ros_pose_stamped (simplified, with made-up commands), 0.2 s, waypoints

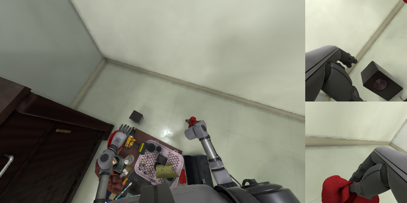R 304 -402 229, 26 -16 -95, 13 -97 20, 0, tips 14 39 125, 21 50 126, 5 49 126, -11 47 122, -28 49 109. L 299 190 280, 42 -6 -91, -69 63 -36, 96, tips 15 12 123, 26 -105 124, 5 -106 125, -16 -106 122, -40 -102 103. Base. Head -9 69. Camera 215 -8 1104, 36 -5 -93, -15 -99 0
right_pose: {position: {x: 0.3041, y: -0.4019, z: 0.2289}, orientation: {x: 0.985, y: 0.076, z: 0.126, w: 0.091}}
right_gripper: {position: 0.0000}
right_thumb: {thumb_x: 0.0137, thumb_y: 0.0389, thumb_z: 0.1245}
right_index: {index_x: 0.0207, index_y: 0.0504, index_z: 0.1257}
right_middle: {middle_x: 0.0050, middle_y: 0.0494, middle_z: 0.1255}
right_ring: {ring_x: -0.0108, ring_y: 0.0475, ring_z: 0.1220}
right_little: {little_x: -0.0284, little_y: 0.0486, little_z: 0.1095}
left_pose: {position: {x: 0.2987, y: 0.1900, z: 0.2798}, orientation: {x: -0.413, y: 0.884, z: -0.117, w: 0.183}}
left_gripper: {position: 0.0960}
left_thumb: {thumb_x: 0.0150, thumb_y: 0.0120, thumb_z: 0.1231}
left_index: {index_x: 0.0259, index_y: -0.1054, index_z: 0.1244}
left_middle: {middle_x: 0.0050, middle_y: -0.1062, middle_z: 0.1253}
left_ring: {ring_x: -0.0161, ring_y: -0.1064, ring_z: 0.1217}
left_little: {little_x: -0.0397, little_y: -0.1020, little_z: 0.1032}
base: {forward: 0.0000, left: 0.0000, turn_left: 0.000}
head: {pan: -0.150, tilt: 1.200}

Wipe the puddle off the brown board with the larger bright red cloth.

right_pose: {position: {x: 0.3288, y: -0.4328, z: 0.2674}, orientation: {x: 0.980, y: 0.037, z: 0.157, w: 0.117}}
right_gripper: {position: 0.0004}
right_thumb: {thumb_x: 0.0214, thumb_y: 0.0791, thumb_z: 0.1011}
right_index: {index_x: 0.0187, index_y: 0.0252, index_z: 0.1126}
right_middle: {middle_x: 0.0050, middle_y: 0.0380, middle_z: 0.1190}
right_ring: {ring_x: -0.0112, ring_y: 0.0473, ring_z: 0.1220}
right_little: {little_x: -0.0285, little_y: 0.0491, little_z: 0.1094}
left_pose: {position: {x: 0.2987, y: 0.1897, z: 0.2798}, orientation: {x: -0.413, y: 0.884, z: -0.117, w: 0.183}}
base: {forward: -0.0001, left: 0.0002, turn_left: 0.000}
head: {pan: -0.151, tilt: 1.200}
